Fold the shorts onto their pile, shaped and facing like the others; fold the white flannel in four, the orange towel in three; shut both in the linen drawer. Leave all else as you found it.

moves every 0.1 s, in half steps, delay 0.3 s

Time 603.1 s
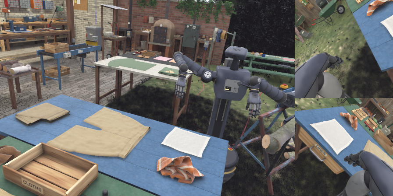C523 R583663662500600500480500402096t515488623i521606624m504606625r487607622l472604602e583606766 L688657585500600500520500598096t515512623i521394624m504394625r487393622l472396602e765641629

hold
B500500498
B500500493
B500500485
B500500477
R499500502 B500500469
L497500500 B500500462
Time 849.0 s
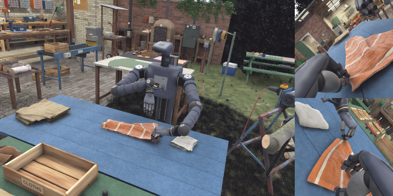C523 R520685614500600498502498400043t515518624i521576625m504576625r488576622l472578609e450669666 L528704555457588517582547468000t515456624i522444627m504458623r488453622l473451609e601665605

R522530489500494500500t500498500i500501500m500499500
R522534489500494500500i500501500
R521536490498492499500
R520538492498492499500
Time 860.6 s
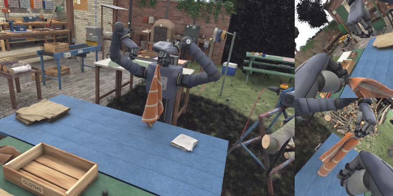C523 R480589623500600500592500460000t512543621i523548625m504550626r488551622l472553609e444600679 L527588603465592486586538534000t515456624i522444627m504458623r488453622l473451609e626605616

hold
hold
hold
hold
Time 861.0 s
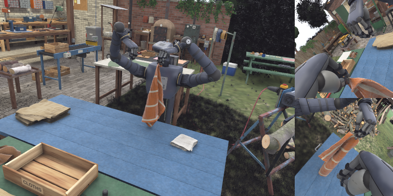C523 R480589623500600500592500460000t512543621i523548625m504550626r488551622l472553609e444600679 L527588603465592486586538534000t515456624i522444627m504458623r488453622l473451609e626605616

hold
L500498500
L498498496 B498500500
L496500492 B496500500
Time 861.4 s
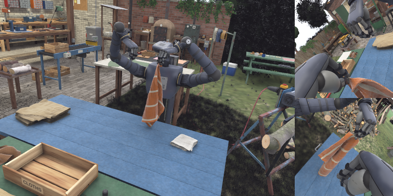C523 R480589623500600500592500460000t512543621i523548625m504550626r488551622l472553609e444600679 L527588603465592486586538534000t515456624i522444627m504458623r488453622l473451609e626605616

L495500489 B494500500
L495498489 B492500500
Rt500500501 L493498485 B490500499
L492498480 B488500499
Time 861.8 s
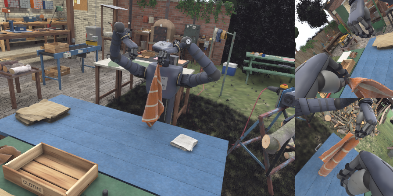C523 R480589623500600500592500460000t512543621i523548625m504550626r488551622l472553609e445600680 L527588603465593486586538534000t515456624i522444627m504458623r488453622l473451609e626605617

L489500478 B487500500
L487500476 B486500500
L488500475 B485500500
L489500470 B484500500
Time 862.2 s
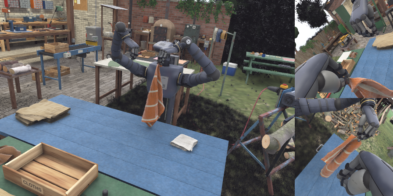C523 R482589627500600500592500460000t512543621i523548625m504550626r488551622l472553609e446600684 L527588603465593486586538534000t515456624i522444627m504458623r488453622l473451609e626605619

Rm500499499 L488498472 B484500500
L487498474 B484500500
R499500502t500499500 L487500474 B485500500
L487500474 B485500500
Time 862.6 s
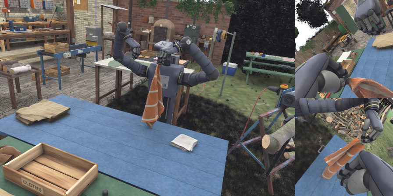C523 R485589634500600500592500460000t512544621i523548625m503550626r488551622l472553609e449600689 L527588603465593486586538534000t515456624i522444627m504458623r488453622l473451609e625605624

L488500475 B486500500
L490500476 B487500500
L492498480e490494500 B488500500
L493500483 B489500500
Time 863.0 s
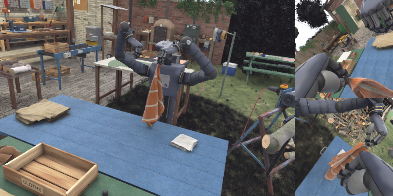C523 R487589640500600500592500460000t512544621i523548625m503551626r488551622l472553609e452600696 L527588603465593486586538534000t515456624i522444627m504458623r488453622l473451609e624605629

L493498485 B492500500
L494500488 B494500500
L494500491 B496500500
Ri500502501
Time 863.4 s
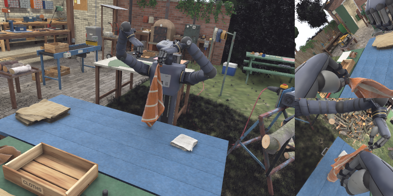C523 R490589645500600500592500460000t512543621i523548625m503551626r488551622l472553609e454600700 L527588603465593486586538534000t515456624i522444627m504458623r488453622l473451609e623605633

hold
hold
hold
hold
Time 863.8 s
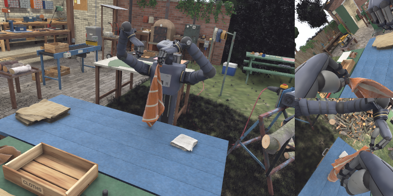C523 R490589646500600500592500460000t512544621i523548625m503551626r488551622l472553609e455600702 L527588603465593486586538534000t515456624i522444627m504458623r488454622l473451609e623605634

hold
Rt499500500
hold
hold
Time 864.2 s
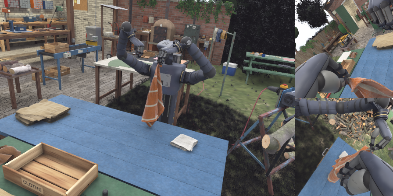C523 R490589646500600500592500460000t512543621i523550626m503551626r488551622l472553609e455600702 L527588603465592486586538534000t515456624i522444627m504458623r488453622l473451609e623605634

Ri499499499
hold
hold
hold
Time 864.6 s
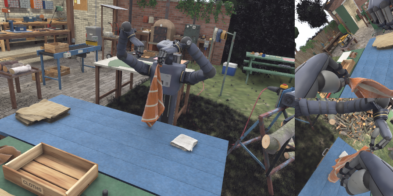C523 R490589646500600500592500460000t512544621i523550626m503551626r488551622l472553609e455600702 L527588603465592486586538534000t515456624i522444627m504458623r488454622l473451609e623605634

hold
hold
Ri499499500
Ri499498500
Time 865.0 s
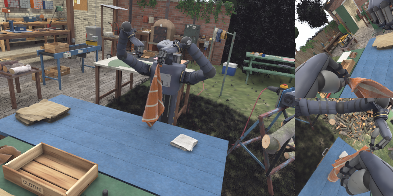C523 R490589646500600500592500460000t512544621i522550625m503551626r488551622l472553609e455600702 L527588603464592486586538534000t515456624i522444627m504458623r488453622l473451609e623605634

hold
hold
hold
hold
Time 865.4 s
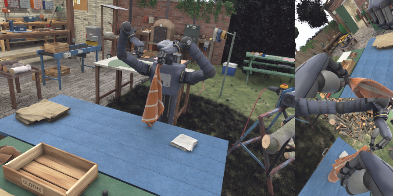C523 R490589646500600500592500460000t512544621i522550626m503551626r488551622l472553609e455600702 L527588603464592486586538534000t515456624i522444627m504458623r488453622l473451609e623605634

hold
Rt500501500
hold
hold
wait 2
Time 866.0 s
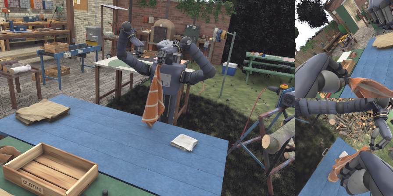C523 R490589646500600500592500460000t512543621i522550626m503551626r488551622l472553609e455600702 L527588603464592486586538534000t515456624i522444627m504458623r488453622l473451609e623605634

hold
Rt500501500
hold
R499502502500504497500t500496501i500503501m500503500r499504501l499504501 L498498499500498500500
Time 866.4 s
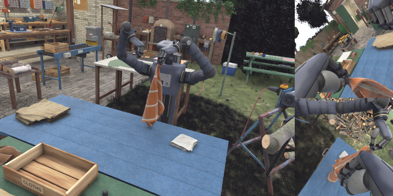C523 R490589646500600500592500460000t512543621i522550626m503551626r488551622l472553609e455600702 L527588603465592486586538534000t515456624i522444627m504458623r488453622l473451609e623605634

R496504502500508493500t499481503i501515503m500512501r499517502l497516503 L498496496500496500500
R493508503501512488500t499466502i502531502m498531501r500527501l500527502 L496494495500494500500
R489510502500518486500t500466501i500533499m501532500r500528499l501525500 L495494494500492500500
R488514504500522483500t501478499i499524497m501523499r501518498l501518498 L493492493500490500500
R488516504499524480500t502490499r500511498l501512497 L494490491500488500500
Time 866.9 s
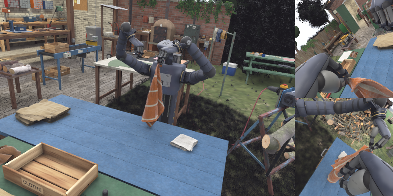C523 R490589647502600500590498457000t512539622i522553627m503554626r487556623l471558611e453601703 L527588603465592486586538535000t515456624i522444627m504458623r488453622l473451609e622604634

R489516502500524478500t502497500r500506499 L492490490500488500500
R490516500500524478500 L492490490498488499500
R490516500500526478500t501500501m500501500 L494492491498488499500
R490516500500526478500 L494492491500488500500
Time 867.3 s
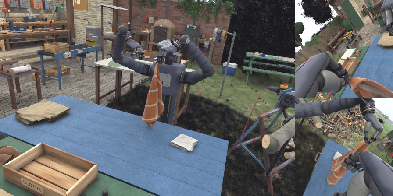C523 R488592647515599499582487444064t512507623i522585626m504586626r487584622l471585610e445608707 L526586601466593484583538541000t515456624i522444627m504458623r488453622l473451609e621603635

R490516500500526478500 L493490493500488500500
R491518499500526478500t501501500 L493490493500488500500
R491518499502524477500e471532538 L493492493500488500500
R494518498499524477500 L493494493500488500500
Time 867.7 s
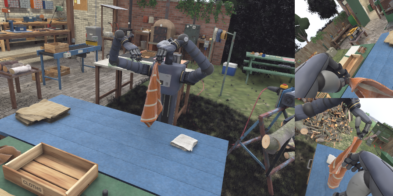C523 R487596647531595494565474428066t514506624i521587626m504587626r487587621l472589609e437616712 L524584598468593480579538549000t515456624i522444627m504458623r488453622l473451609e618600636

R494518498500526478500 L495494494500488500500
R492518497500526478500 L496492492500488500500
R493518495500526478500 L495492494500488500500
R493520495500524478500 L495494494498488499500
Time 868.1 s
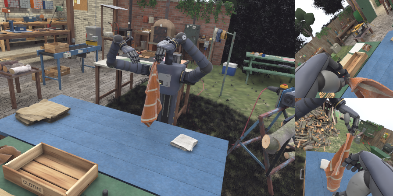C523 R486600646545588487545465418065t515507624i521587626m504587626r487587621l472589609e431623720 L522583596470593478574538556000t515455624i522444627m504458623r488453622l473451609e616598637

R493520495500524478500 L495496494500488500500
R493520495500526478500 L495496494500488500500
R495520497500526478500 L493496495500488500500
R496520495500526478500 L495496497499486502500
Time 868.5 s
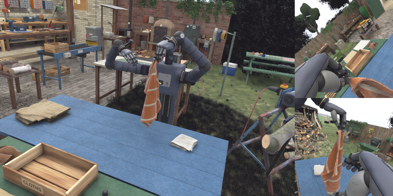C523 R485603645554581479525461412065t515507624i521587626m504587626r487587621l472589609e427629728 L522581595472593475569537561000t515455624i522444627m504458623r488453622l473451609e613595638

R495520494500526478500 L495496497500488500500
R495520494500526478500 L497498498498488499500
R495520494500526478500e494504537 L495498497500488500500
R497520493500524478500 L495498497500488500500
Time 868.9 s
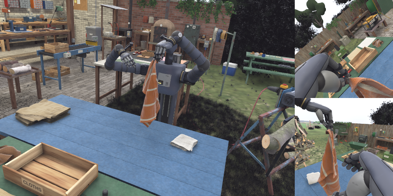C523 R483608643563570467498459409065t515507624i521587626m504587626r487587621l472589609e424634736 L520581594474593472562538568000t515455624i522444627m504458623r488453622l473451609e611593640

R499520492500524478500 L497498498500488500500e493486510
R498520489500526478500 L496500499500488500500
R500520486500526478500 L496500499500488500500
R503522482500526478500 L497500498500488500500
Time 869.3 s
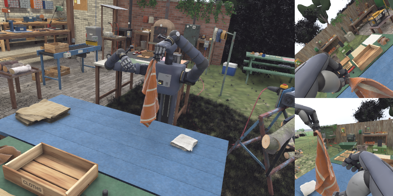C523 R483611641566561456477461411065t515507624i521587626m504587626r487587621l472589609e423635743 L519580593477593471557537573000t515455624i522444627m504458623r488453622l473451609e608592641

R505522479500526478500 L497498498500488500500
R506520477500526478500 L494500498500488500500
R506520475500526478500 L494500498500488500500
R505522472500526478500 L496500499500488500500
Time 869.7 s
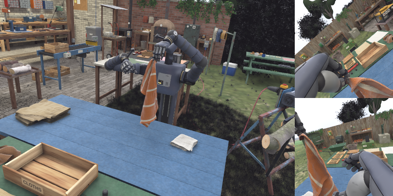C523 R483616637565550442452468418065t515507624i521587626m504587626r487587621l472589609e422637745 L519580592480593468549537578000t515455624i522444627m504458623r488453622l473451609e607589642

R506522470500526478500 L496498499500488500500
R509520470500526478500 L496498499498488499500
R510522468500526478500 L497500500498488499500
R511522466500526478500e516516443 L497500500500488500500
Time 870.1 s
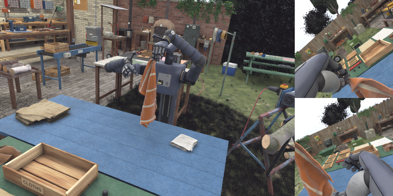C523 R483620632560541432435476428065t515507624i521587626m504587626r487587621l472589609e423640739 L518581592482593467543537582000t515455624i522444627m504458623r488453622l473451609e604588644

R510520468500524478500e519512445 L497498500500488500500e486492510
R509518470499522480500e522510447 L497498500500490500500
R510516475500518483500 L496498502500492500500
R508514481501514488500 L499502502500492500500
